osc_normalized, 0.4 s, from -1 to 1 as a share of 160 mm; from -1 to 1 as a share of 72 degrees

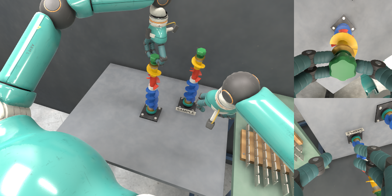R 486 -219 280, 46 20 -87, -10 98 17, 33, tips 0 -25 145, 12 25 147, -12 24 146. L 565 48 315, -1 1 -100, -51 -86 0, 26, tips 0 23 129, 12 -20 130, -12 -20 130. Base. Camera 16 -261 763, 59 36 -72, 55 -84 3

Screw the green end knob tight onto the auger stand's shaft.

[0.000, 0.000, 0.000, 0.000, 0.000, 0.000, 0.48, 0.000, 0.000, 0.000, 0.000, 0.000, 0.000, 0.000, 0.000, 0.000, -0.003, 0.006, 0.001, -0.010, 0.012, -0.622, 0.83, 0.000, 0.000, 0.000, 0.000, 0.000, 0.000, 0.000, 0.000, 0.000, 0.000, 0.000, 0.000]
